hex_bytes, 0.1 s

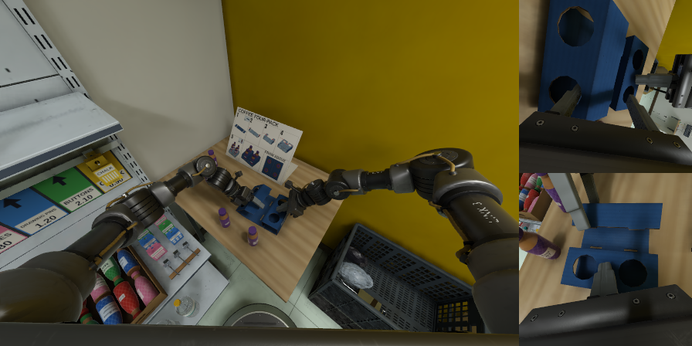R 89 663 406, -61 78 14, 22 0 98, 0. L -21 660 422, 64 76 -8, 68 -61 -41, 80. Base. Head 1 47. Camera 731, 0 73 69, 100 0 0

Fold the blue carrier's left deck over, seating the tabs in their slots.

800800800800800800FFF80080080080080080046E800800800800800
